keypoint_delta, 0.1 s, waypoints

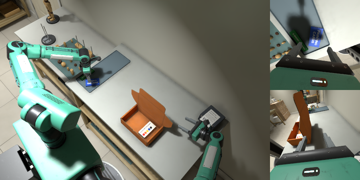R 291 1212 571, -69 35 64, 68 1 73, 60. L -317 1280 971, 1 100 0, 15 0 -99, 93. Base. Camera 1380, 0 83 55, 100 0 0

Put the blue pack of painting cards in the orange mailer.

R500500499500500502501500502 L511550500497500508499500492 B500500500
